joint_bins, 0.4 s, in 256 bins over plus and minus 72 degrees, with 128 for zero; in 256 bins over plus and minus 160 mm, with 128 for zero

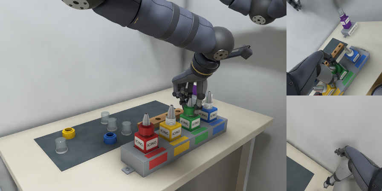R joints 63 26 -40 83 36 -89 32, 680 -190 314, 0 0 -100, 100 0 0, 96, tips 15 -12 123, 21 106 124, 4 106 125, -13 107 122, -28 104 102. L joints 79 12 -118 117 26 -72 101, 388 -49 102, 0 1 -100, -91 41 0, 29, tips 17 -24 124, 23 -68 125, 6 -69 125, -10 -40 63, -21 -39 57. Torso joints 832. Camera 20 504 374, 67 -66 -34, -70 -72 0

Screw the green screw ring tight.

127 128 128 128 128 129 128 255 128 128 128 128 128 128 128 128 128 128 128 128 128 128 128 151 130 106 118 138 205 72 38 128 127 127 128 129 128 128 129 127 128 128 125 128 128 125 130
